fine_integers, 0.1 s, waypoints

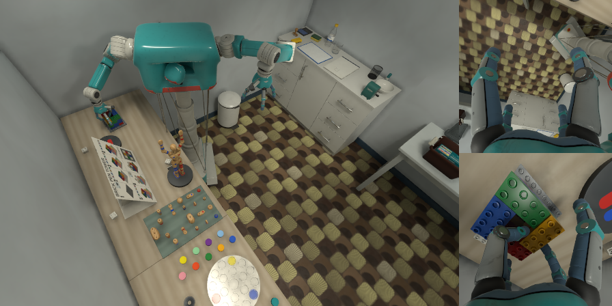R 6 -539 85, 3 2 -100, 53 -85 0, 28, tips 0 -22 122, 76 0 121, 0 20 123, -76 0 121. L 430 351 599, 0 0 -100, -1 -100 0, 126, tips 0 73 123, 73 0 123, 0 -73 123, -73 0 123. Base. Camera 1167 40 1321, -52 15 -84, 17 98 7
574,-53898,8478,-30118,-8623,-461,2844,0,-2156,12203,7577,0,12128,0,2028,12260,-7577,0,12132,43022,35130,59870,31385,-234,-21,12610,0,7271,12313,7278,0,12309,0,-7277,12309,-7278,0,12309,0,0,0

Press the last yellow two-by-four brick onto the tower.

513,-53916,10114,-30114,-8606,-455,3309,0,-2356,12203,7677,0,12027,0,2347,12278,-7584,0,12126,43057,35105,59877,31413,6,-13,12610,0,7273,12312,7281,0,12308,0,-7278,12309,-7280,0,12308,-9,0,-3
